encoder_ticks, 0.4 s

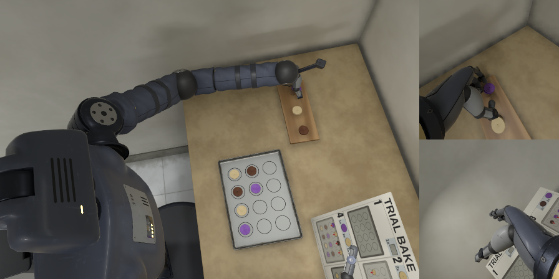R joints 6 38 -12 131 -27 -42 149, 557 -246 370, 81 56 17, 55 -83 11, 96, tips 15 -12 123, 21 106 124, 4 106 125, -13 107 122, -28 104 102. L joints 45 32 -38 68 22 -82 101, 671 352 47, 23 -29 -93, -24 -94 24, 29, tips 16 -16 107, 16 -77 108, 6 -43 74, -9 -40 66, -21 -39 59. Torso joints 768. Camera 320 -185 1091, -1 40 -92, 95 -27 -12
2115,2481,1913,3541,1736,1575,3744,96,15,-12,123,21,106,124,4,106,125,-13,107,122,-28,104,102,2565,2409,1612,2818,2302,1120,3198,29,16,-16,107,16,-77,108,6,-43,74,-9,-40,66,-21,-39,59,768

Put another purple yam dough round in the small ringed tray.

2114,2481,1913,3541,1735,1576,3744,96,15,-12,123,21,106,124,4,106,125,-13,107,122,-28,104,102,2583,2396,1612,2746,2298,1166,3172,29,16,-16,107,17,-78,108,6,-43,74,-10,-40,66,-21,-39,59,768
